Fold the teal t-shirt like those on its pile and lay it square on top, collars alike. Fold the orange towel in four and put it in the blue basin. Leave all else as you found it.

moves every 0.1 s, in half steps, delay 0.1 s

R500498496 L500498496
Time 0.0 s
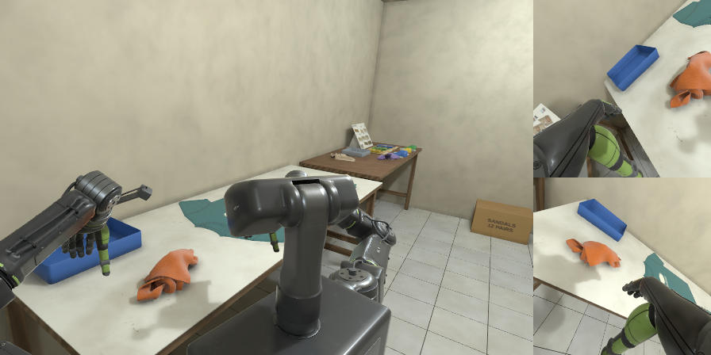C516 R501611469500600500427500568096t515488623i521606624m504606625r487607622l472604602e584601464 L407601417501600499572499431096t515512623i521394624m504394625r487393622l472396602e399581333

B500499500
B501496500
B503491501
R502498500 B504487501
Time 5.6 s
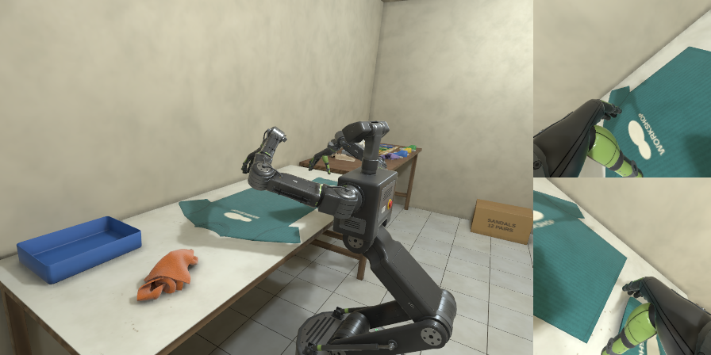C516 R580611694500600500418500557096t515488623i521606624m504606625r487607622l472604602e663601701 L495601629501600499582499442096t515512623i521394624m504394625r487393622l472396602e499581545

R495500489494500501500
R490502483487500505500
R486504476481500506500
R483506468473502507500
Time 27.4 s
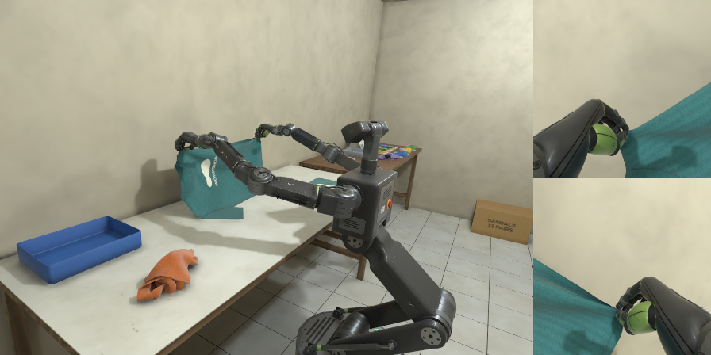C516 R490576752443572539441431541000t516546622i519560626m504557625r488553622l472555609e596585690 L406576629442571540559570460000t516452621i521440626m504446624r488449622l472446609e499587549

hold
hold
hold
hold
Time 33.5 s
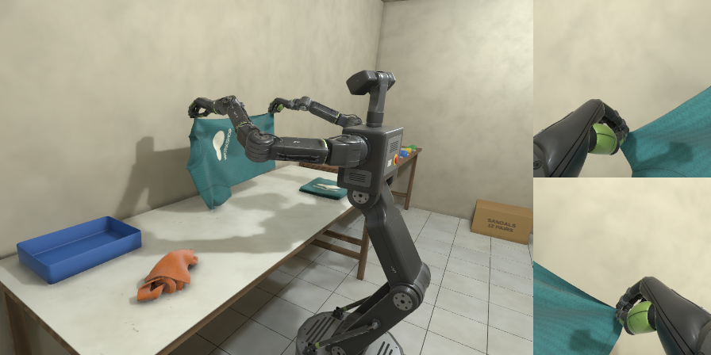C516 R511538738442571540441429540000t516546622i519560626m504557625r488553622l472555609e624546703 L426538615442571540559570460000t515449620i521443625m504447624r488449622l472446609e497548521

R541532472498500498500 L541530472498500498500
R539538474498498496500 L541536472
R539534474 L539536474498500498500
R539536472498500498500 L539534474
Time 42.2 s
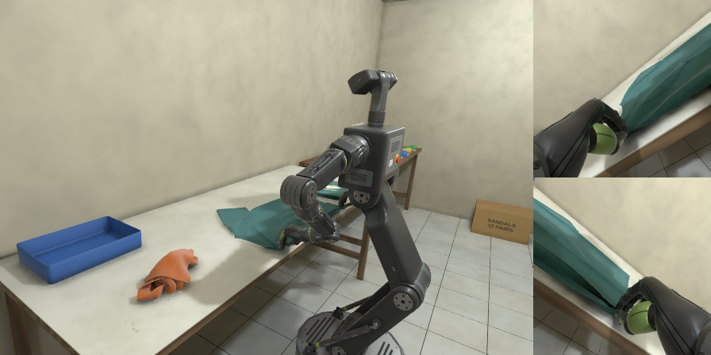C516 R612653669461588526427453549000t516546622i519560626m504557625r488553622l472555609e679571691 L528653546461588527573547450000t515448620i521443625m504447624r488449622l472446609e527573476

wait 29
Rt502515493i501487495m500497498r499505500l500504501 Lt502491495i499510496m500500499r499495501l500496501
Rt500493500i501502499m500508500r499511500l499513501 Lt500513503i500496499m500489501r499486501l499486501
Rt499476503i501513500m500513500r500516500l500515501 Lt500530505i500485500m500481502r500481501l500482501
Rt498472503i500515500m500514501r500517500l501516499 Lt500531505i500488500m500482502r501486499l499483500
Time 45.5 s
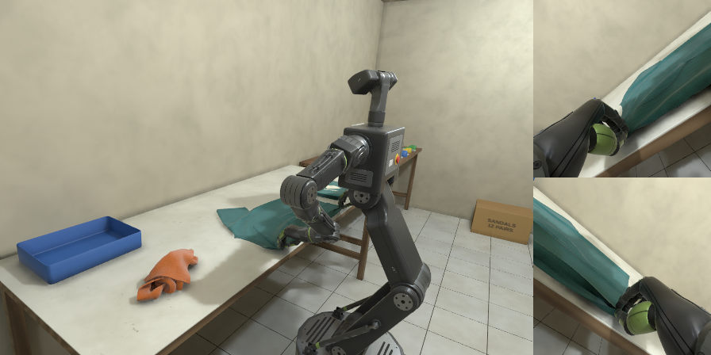C516 R613653669461588526427453549008t516540622i521562625m504564625r487563622l471566610e679571691 L528653546461588527573547450006t515459622i521439625m504437625r487437623l471434610e527573476

Ri500513500m500511501r500512500l500511499 Lt500522502i500487501m500488501r501492499l501489499
Ri500505500l501506499 Lr500494499l501494499
R500502500t499491501 Lt500506500i500496500
Rt499490501 Lt500506500
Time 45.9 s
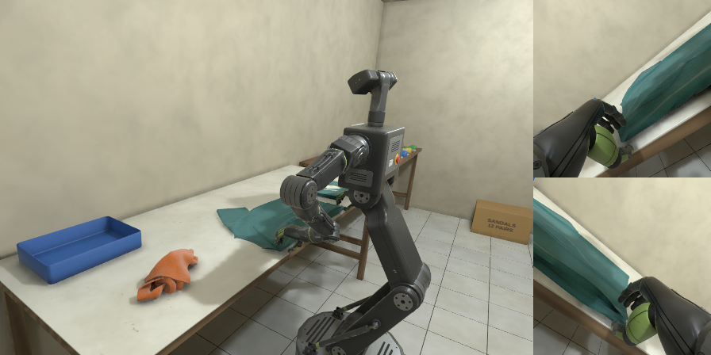C516 R612653669461588527427453549035t515525624i521575625m504574626r487574622l472576609e679570691 L528653546461588527573547450037t515478624i521426625m504425626r488427622l472423609e527573476

Rt499489501 Lt500504500
Lt500501500
Rt500488501 Lt500499500
Rt500487501
hold
Rt500487501
Rt500486501r500501500l500501500 Li500499500r500499500l500499500
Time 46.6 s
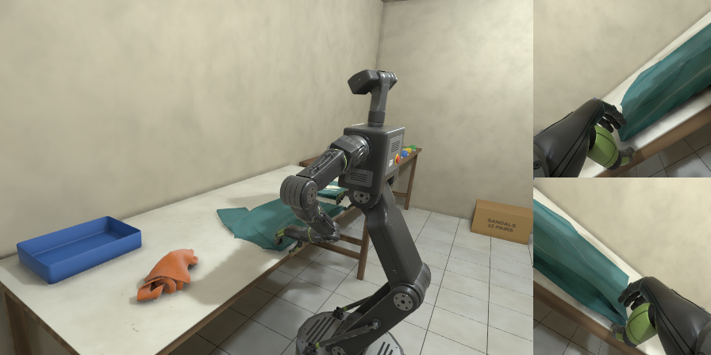C516 R612653669461588527427453549037t515522624i521575625m504575626r487575622l473576609e679570691 L528653546461588527573547450041t515481624i521426625m504425626r487426622l472423609e527573476

R502494500t500485501 L498488500
R500476504t499500500i500502500m500502500r500502500l500502500 L496474500t500502500i500498500m500498500r500498500l500498500
R499460508t500506500l500502500 L492460499r500498500
R495452511t500504500i500501500r500502500l500502500 L488452501r500498500
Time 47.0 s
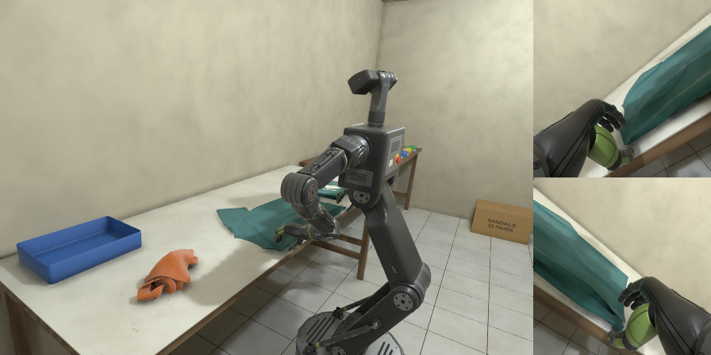C516 R613650669461588526426453549050t515510625i521576625m504576626r487576622l473578609e680568691 L528650546461588527573547450042t515482624i521424625m504424626r487424622l472422609e527571475

R486454517t500505500i500501500 L479454504i500499500l500499500
R478460520t500503500 L473460511
R465468528 L463468522
R451472539 L450472533
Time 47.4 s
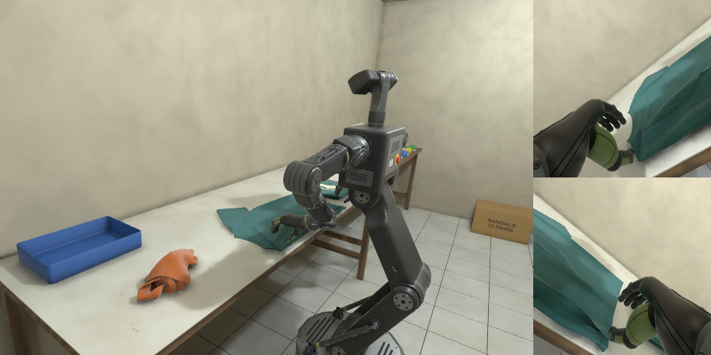C516 R609641673461588526426453549046t515516625i521577625m504577626r487577622l473579609e683559691 L523641547461588527573547450044t515483624i521423625m504423626r487423622l472421609e529561472

R443476546 L441478540
R436478547500502502500 L436480547
R434480549 L434480551
R434482547500500500500 L436480551
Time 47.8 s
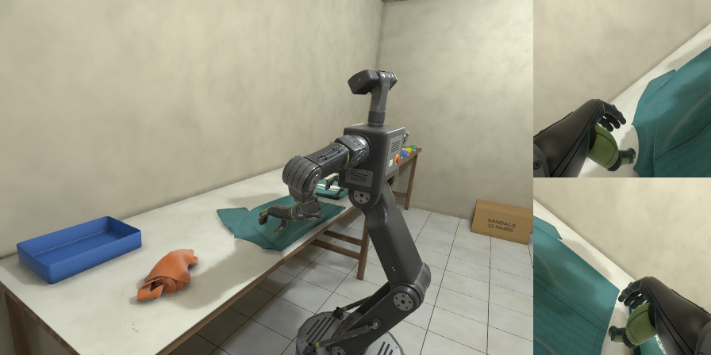C516 R596636683461588526427453549045t515517625i521577625m504577626r487577622l473579609e683557691 L510636556461588527573547450045t515483624i521423625m504423626r487423622l472421609e528559473

R439482544498500498500 L440482550498500498500
R443480540496500496500 L444482548496498496500
R447480539495500493500 L448480549495498493500
R450480537495500491500 L451480547495500491500
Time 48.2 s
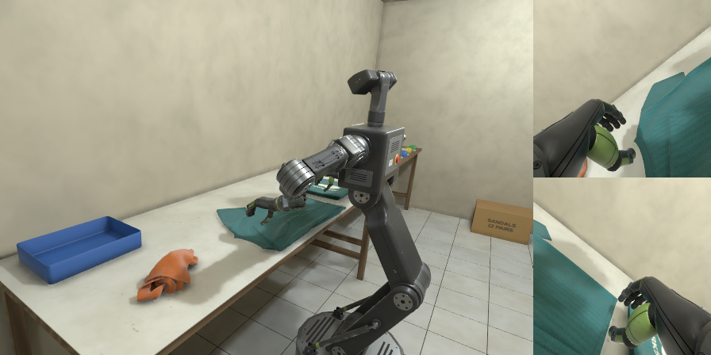C516 R583632692463590524425456550045t515517625i521577625m504577626r487577622l473579609e680559693 L497632568463590525574544449045t515483624i521423625m504423626r487423622l472421609e524562476

R450480535493502489500 L451480547493500489500
R450480533493502489500 L450482549493500489500e466508535
R452482533493500491500 L452482551493500489500e463510540
R454484533493500491500e464506516 L452484549493500489500
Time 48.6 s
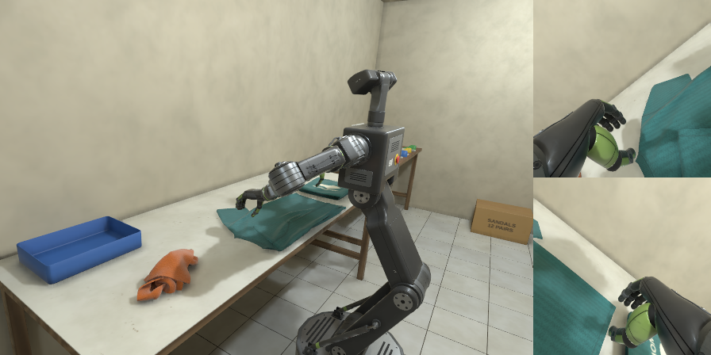C516 R572629700471593520422464552045t515517625i521577625m504577626r487577622l473579609e675562695 L486629578471593520577536447045t515483624i521423625m504423626r487423622l472421609e518565482

R459484530493500491500 L459486546495500489500
R463486522495500491500 L465486540495500491500
R474490515495500493500 L474490531
R483492510 L484492520498498498500
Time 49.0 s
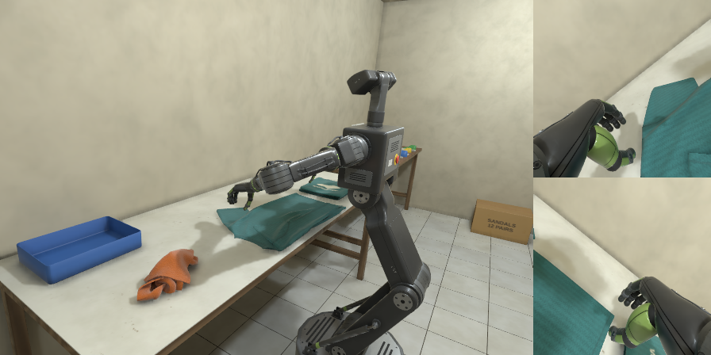C516 R563626706477596515420473553045t515517625i521577625m504577626r487577622l473579609e667563699 L477626588478596516579527445045t515483624i521423625m504423626r487423622l472421609e512567491

R492494503 L493494509498498498500
hold
R502498498500500500500
R502498498
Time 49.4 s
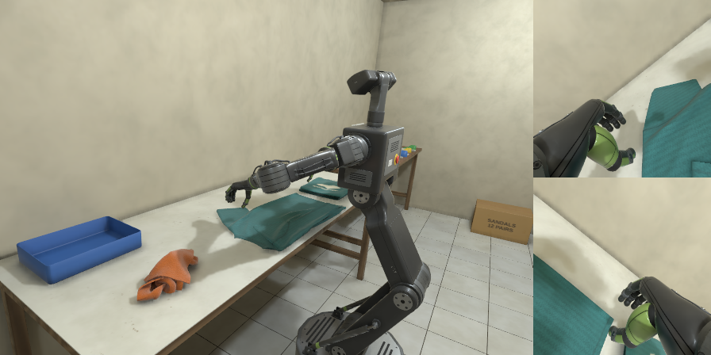C516 R562626707478596514420474554045t515517625i521577625m504577626r487577622l473579609e665564699 L476626590479597514580526446045t515483624i521423625m504423626r487423622l472421609e510568494

hold
L500500500
hold
hold
R504500498
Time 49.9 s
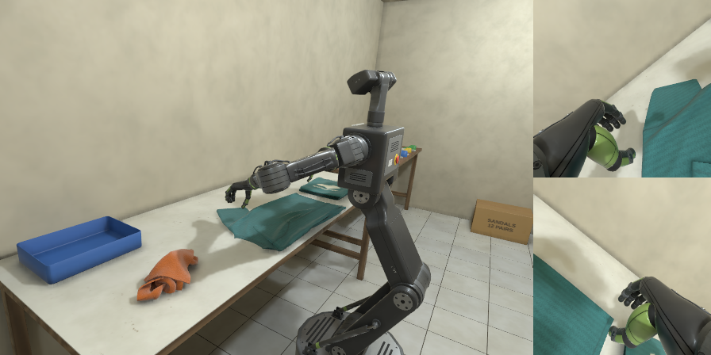C516 R562626707478597514420474554045t515517625i521577625m504577626r487577622l473579609e665564699 L476626590479597514580526446045t515483624i521423625m504423626r487423622l472421609e509568494

hold
hold
hold
R500496502500500498500 L497496508
R498496504498500498500 L494496521498502498500
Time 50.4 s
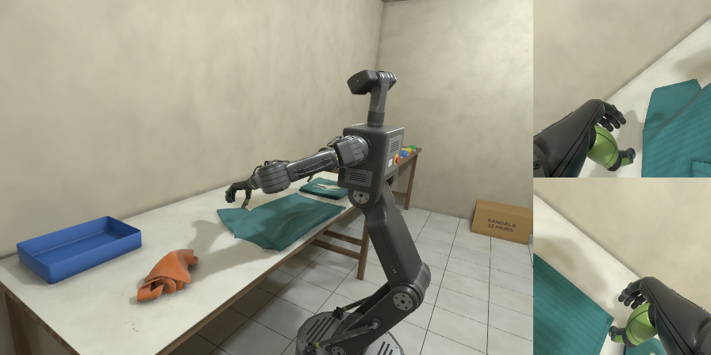C516 R562626707478597514420474554045t515517625i521577625m504577626r487577622l473579609e665564699 L476626590479597514580526446045t515483624i521423625m504423626r487423622l472421609e509568494

R495494506496500496500 L488494537496502496500
R495494508496500496500 L483492548496500496500
R493494509496500496500 L480492558497498494500
R493492511497500494500t500501500i500499500r500499500l500499500 L479492566497500494500i500501500r500501500l500501500
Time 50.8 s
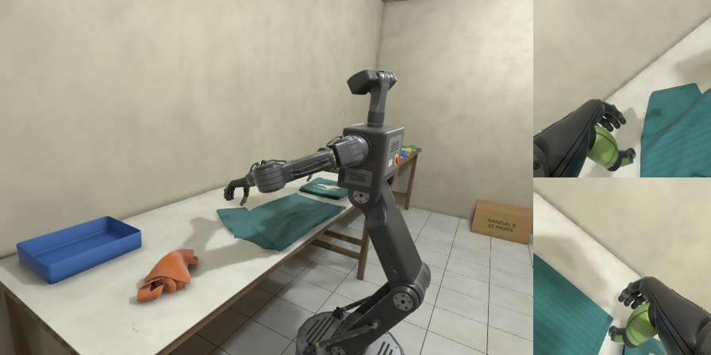C516 R561625709481598512419478554045t515517625i521577625m504577626r487577622l473579609e663564700 L472625600482598512580522445045t515483624i521423625m504423626r487423622l472421609e504571505

R493492511495502491500 L478492568497500494500e474500574
R493492511495502493500 L476492568495500493500
R493492511495500493500 L476492568495500493500
R493492511497500494500m500499500 L478492568497500494500t500499500m500501500
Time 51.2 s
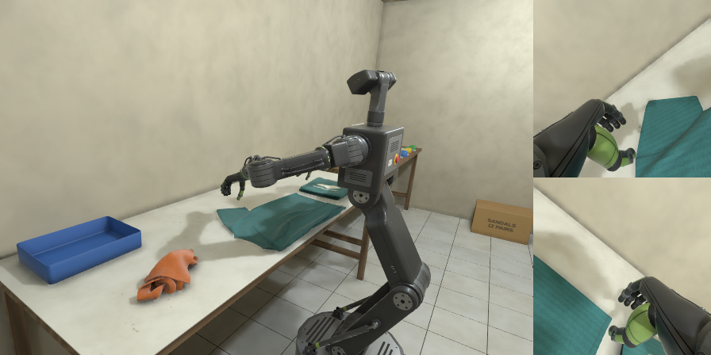C516 R559625711486599509418484556044t515517625i521576625m504577626r487577622l473578609e661563701 L468625613487599509581516444044t515483624i521424625m504423626r487423622l472421609e500570518

R493492511497500494500 L478492568497500494500
R493492511495500493500 L476492568497500494500
R493492511495500493500 L476492568495500493500
R493492509497500494500t500501500i500499500 L477492566495500493500t500499500
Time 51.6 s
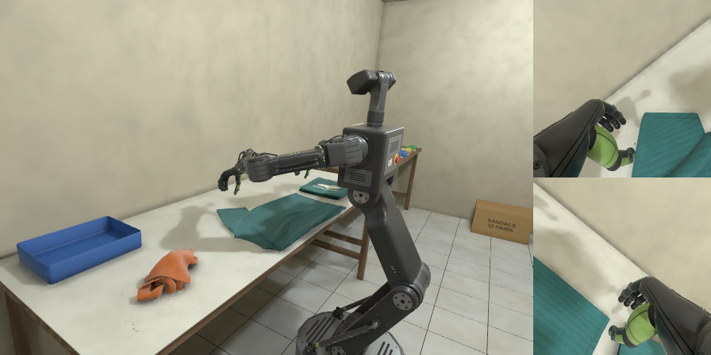C516 R558624714492600505418490556043t515517625i521576625m504576626r487577622l473578609e658563702 L463624628492600505582509444043t515482624i521424625m504424626r487424622l472422609e498571535

R493492509497500494500 L479492560496500496500
R493492507497500494500 L482492552498500496500e508486573
R496492504496500496500 L486494539
R498494502498500498500 L489496523498500498500
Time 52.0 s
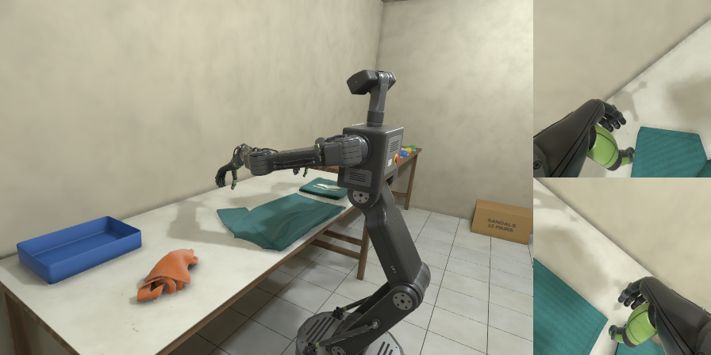C516 R556623716497600502417496556042t515518625i521575625m504576626r487577622l473578609e655562703 L458623642497600502582503443042t515482624i521424625m504424626r487424622l472422609e499569552

L497498510
L500496500
hold
hold
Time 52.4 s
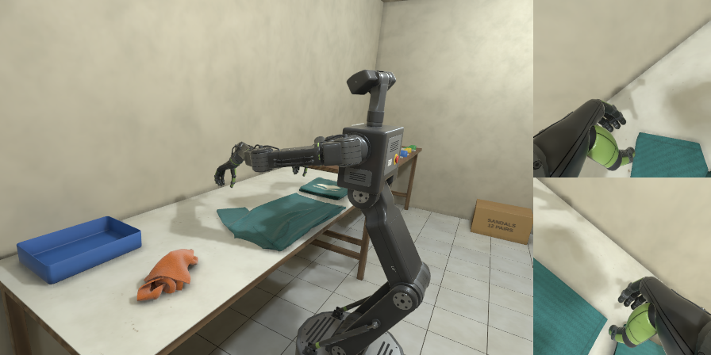C516 R556622717498600501417498556042t515518625i521575625m504576626r487577622l473578609e654562703 L457622646499600501582502443042t515482624i521424625m504424626r487424622l472422609e500568557

hold
hold
L502498496
R498498496 L503498494
hold
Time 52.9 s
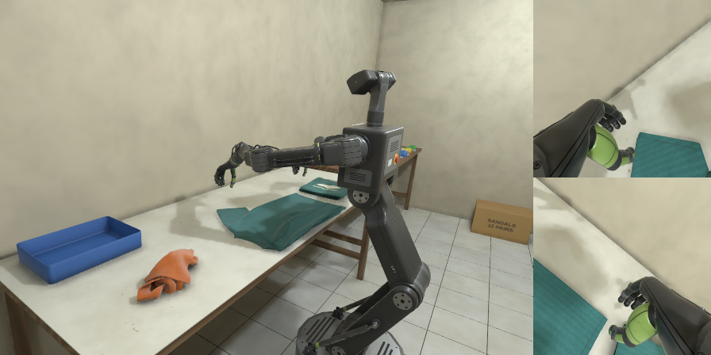C516 R556622717498600501417498556042t515518625i521575625m504576626r487577622l473578609e654562703 L457622646498600501582502443042t515482624i521424625m504424626r487424622l472422609e500568557

R500496496
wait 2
R500500498 L502500498
R500510498e494510501 L502512498e502516502
R500526496e496526502 L500526496e502532502
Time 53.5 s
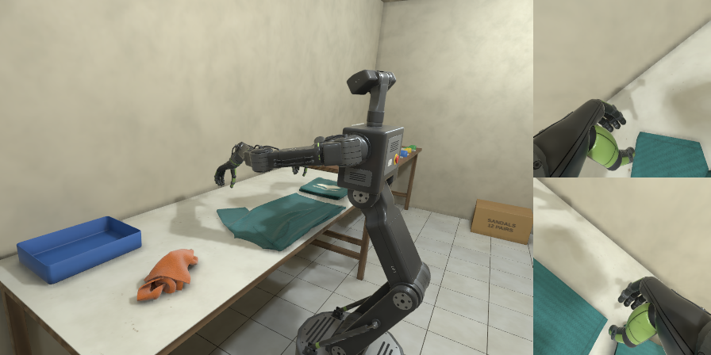C516 R556623717498600501417497556042t515518625i521575625m504576626r487577622l473578609e653563703 L457623646498600501582502443042t515482624i521424625m504424626r487424622l472422609e500569557

R502540496e496540502 L500540496e502542502
R500548498e496546500 L500546496e502546504
R500546498e494546499 L502548498e502548504
R500542496e496546500 L500544498e502546504
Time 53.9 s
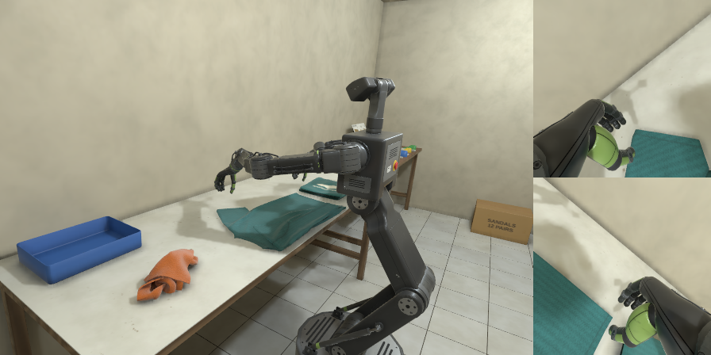C516 R556631717498600501417498556042t515518625i521575625m504576626r487577622l473578609e653570703 L457631645498600501582502443042t515482624i521424625m504424626r487424622l472422609e500576557

R500542496e496546500 L500542498e502544502
R500542498e496544500 L500540496e502544502
R500536498e496540500 L500536496e502540502
R500530498e498536500 L500532498e500536502
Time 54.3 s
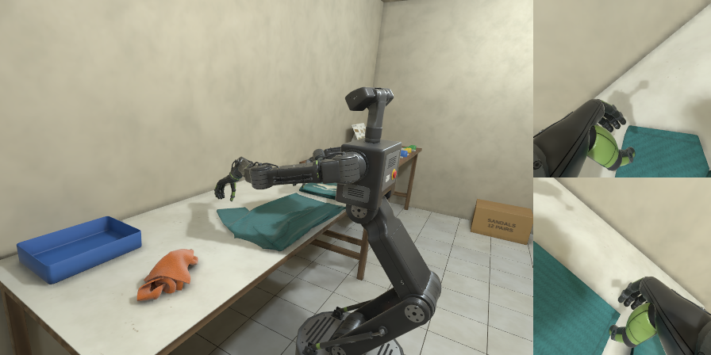C516 R556642717498600501417498556042t515518625i521575625m504576626r487577622l473578609e653582703 L457642645498600501582502443042t515482624i521424625m504424626r487424622l472422609e501588557

R502534496e498538502 L500534498e500538502
R502534496e498542500 L500534496e500540502
R500524498e498538500 L500524496e500534500
R500510498 L500510498
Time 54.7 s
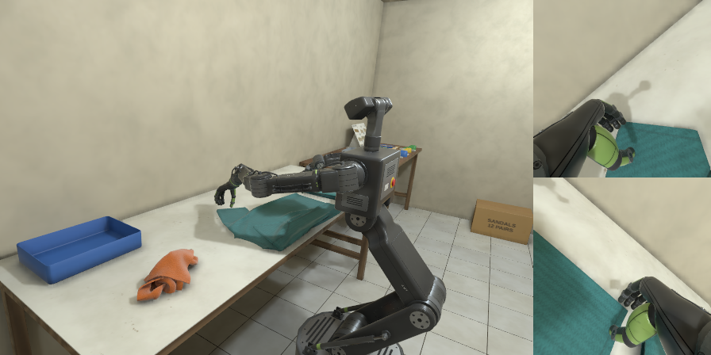C516 R556650717498600501417498556042t515518625i521575625m504576626r487577622l473578609e653590703 L457650645498600501582502443042t515482624i521424625m504424626r487424622l472422609e500596557

hold
hold
hold
hold
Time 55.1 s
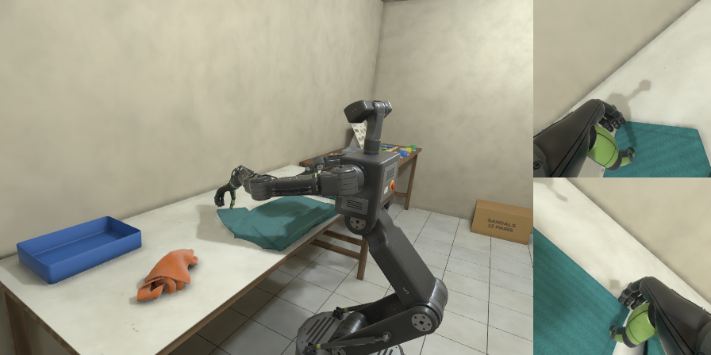C516 R556651717498600501417497556042t515518625i521575625m504576626r487577622l473578609e653590703 L457651645498600501582502443042t515482624i521424625m504424626r487424622l472422609e500596557

R500502498 L502502498
R498504496 L502504498
R498508496 L500508496
R498510496 L498512496
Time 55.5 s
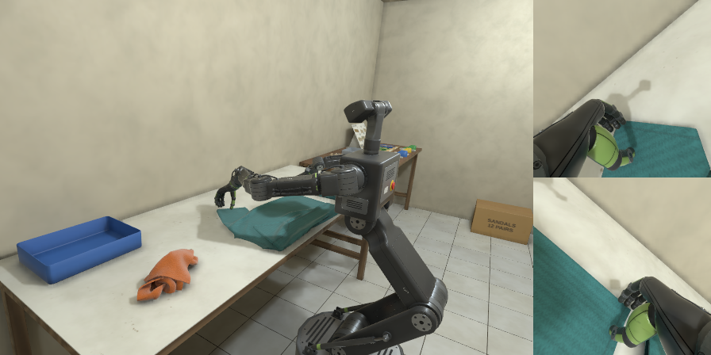C516 R556651717498600501417497556042t515518625i521575625m504576626r487577622l473578609e653591703 L457651645498600501582502443042t515482624i521424625m504424626r487424622l472422609e501597557

R498514496 L500514496
R498514496500500498500 L500514498
R498512496 L500514496
R498510496 L500514496502500500500
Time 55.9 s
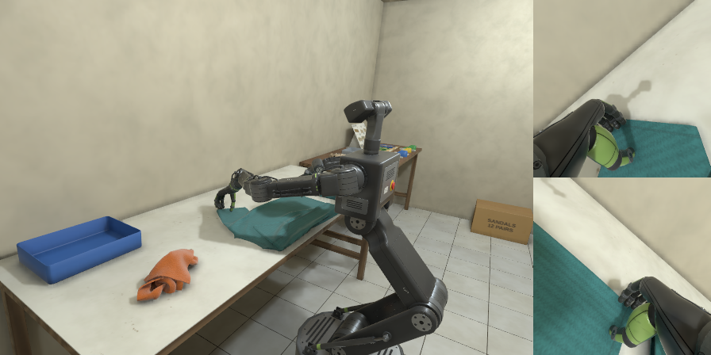C516 R555655716499600501417498556042t515518625i521575625m504576626r487577622l473578609e652592703 L457655645498600501582502443042t515482624i521424625m504424626r487424622l472422609e501599557

R498508496 L500510498
R500508496 L500506498
hold
R500508498 Lt500501500
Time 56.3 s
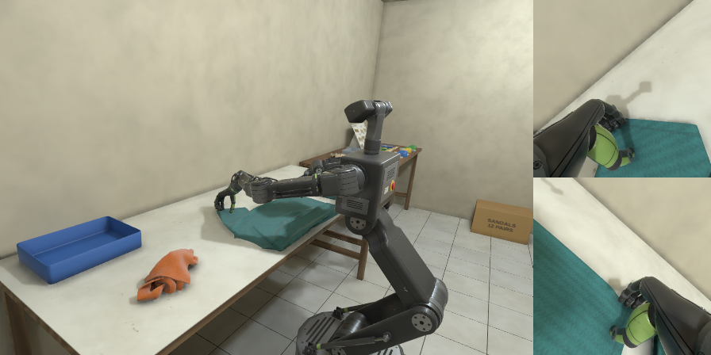C516 R555656716498600501417498556042t514518624i521575625m504576626r487577622l473578609e651592703 L457656645498600502582503443042t515481624i521424625m504424626r487424622l472422609e501600557

Rt502500500
hold
Rm500499500r500496500l500496500 Lr500504500l500504500
Rt502508499i500496499m500498499r500493500l500493500 Lt501492499i500504499m500503499r500506500l500506500
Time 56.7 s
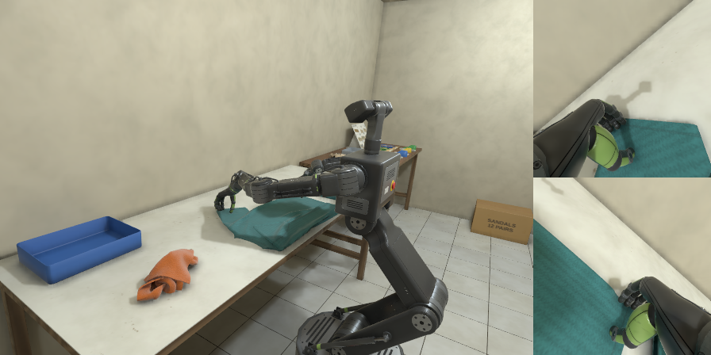C516 R555656716499600501417499556043t514517624i521575625m504576626r487577622l473578609e651592703 L457656645498600502582502443043t515482624i521424625m504424626r487424622l472422609e501600557

Rt502516498i500492499m500496499 Lt501483497i500509499m500505499
Rt502521496i500490498m500495499 Lt502476495i500512498m500507498
Rt502522495i500490498m500494499r500498500l500498500 Lt502476493i500512497m500507498r500503500l500503500
Rt502517495i500490498m500493499r500496500l500496500 Lt501485496i500510498m500507499r500505500l500505500
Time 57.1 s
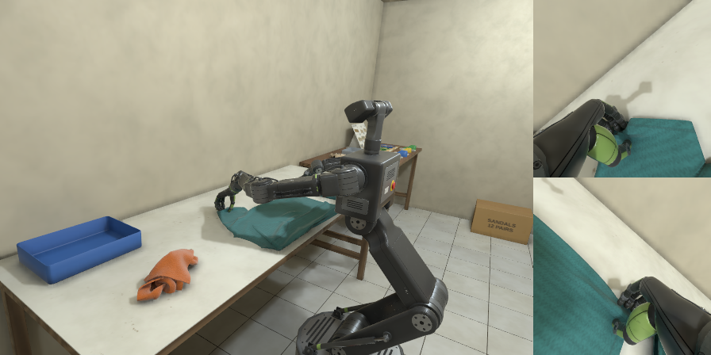C516 R555656716499600501417499556021t515533622i521567624m504571624r487570622l473572609e651593703 L457657645498600502582502443017t516464621i521434624m504430624r487429622l472427609e501600557

R502504496t501505499i500495500r500495500l500495500 Lt500497500i500504500r500506500l500506500
Rt500496502i500499501m500497501r500494500l500495500 Lt499506503i500499501m500502501r500505500l500505500
Rt499493503r500495500l500495500 Lt499508503i500498501m500501501r500505500l500505500
Rt499493503i500501501 Lt499508503i500498501r500504500
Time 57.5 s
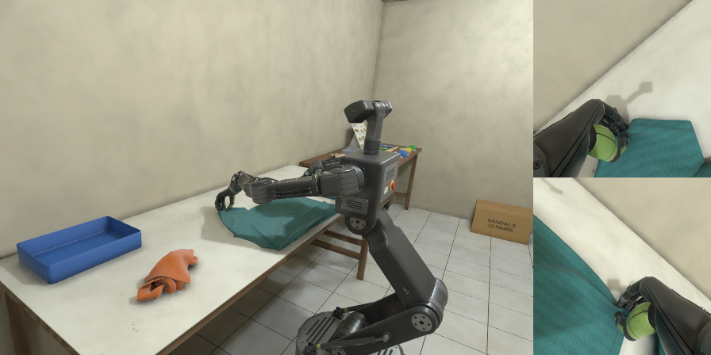C516 R554656716498600501417498556009t517539621i521562624m504565624r487564622l472566609e651593703 L457657645498600502582503443007t516459620i521439623m504436624r487436622l472434609e501600557

Rt499495502r500498500l500497500 Lt499506502m500500501
Rt499494502i500502501r500501500l500501500 Lt500506502i500497501m500499501r500499500l500499500
Rt499491502i500505501m500502501r500504500l500505500 Lt500508502i500495502m500497501r500495500l500495500
Rt499489502i500506501m500503501r500507500l500507500 Lt500509502i500494502m500496501r500493500l501493500
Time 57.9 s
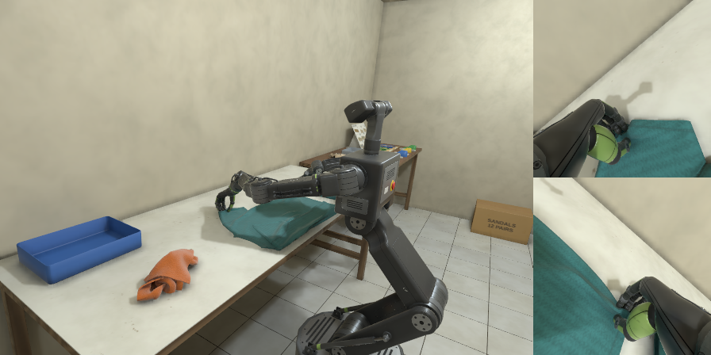C516 R554656716498600501417498556014t516535622i521563625m504565625r487563622l472565609e651593703 L457657645498600502582503443015t515466623i521437624m504436624r487437622l472435609e501600557

Rt499489502i500506501m500503501l500506500 Lt500509502i500495501m500496501r500494500
Rt499490502i500505501m500503501 Lt500508502i500495501m500497501
Rt500493502i500501501m500500501r500499500l500499500 Lt500505502i500498501m500500501r500501500l500501500
Rt500493502i501500500 Lt500505501
